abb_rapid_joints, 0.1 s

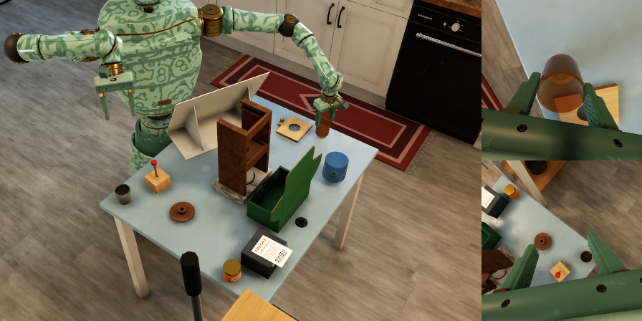R joints 141 47 -104 112 -121 102 -140, 528 -220 451, 53 -7 -84, -14 -99 0, 67. L joints 91 74 -107 67 120 -76 18, 450 602 86, 1 0 -100, 8 -100 0, 57. Torso joints 270. Base. Camera 1701 -325 1402, -64 28 -72, 39 92 1
T_ROB_R: MoveAbsJ [141.1,46.6,-103.8,112.1,-121.1,101.9,-139.8], vmax, fine, tool0;
T_ROB_R: g_MoveTo 67.4;
T_ROB_L: MoveAbsJ [91.1,74.4,-107.0,67.3,119.9,-76.3,17.5], vmax, fine, tool0;
T_ROB_L: g_MoveTo 56.9;
Set_torso [269.9];
Set_base [0.0,0.0,0.0];

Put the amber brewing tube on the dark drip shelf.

T_ROB_R: MoveAbsJ [141.1,46.6,-103.8,112.2,-121.1,101.9,-139.8], vmax, fine, tool0;
T_ROB_L: MoveAbsJ [93.2,75.8,-106.1,69.0,119.9,-79.8,19.4], vmax, fine, tool0;
T_ROB_L: g_MoveTo 47.2;
Set_base [0.0,0.1,0.0];
